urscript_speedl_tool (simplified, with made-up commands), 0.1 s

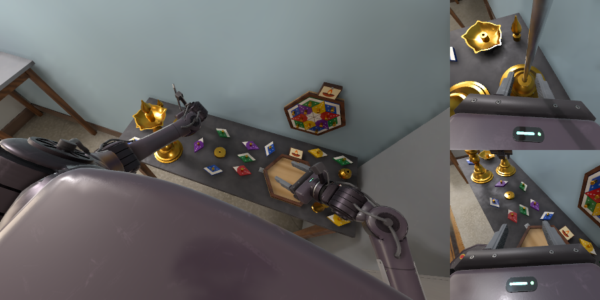R 210 605 248, -44 62 65, 76 -13 64, 70. L -205 729 596, -46 72 52, 75 0 66, 44. Base. Camera 816, 0 88 48, 100 0 0

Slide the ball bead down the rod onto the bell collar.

right: speedl(in_tool([-0.102, 0.129, -0.001, -0.45, -0.06, 0.50]), a=5)
right: rq_move(93)
left: speedl(in_tool([-0.018, -0.001, -0.078, 0.00, 0.00, 0.00]), a=5)
left: rq_move(154)
set_base([0.000, 0.000, 0.00])
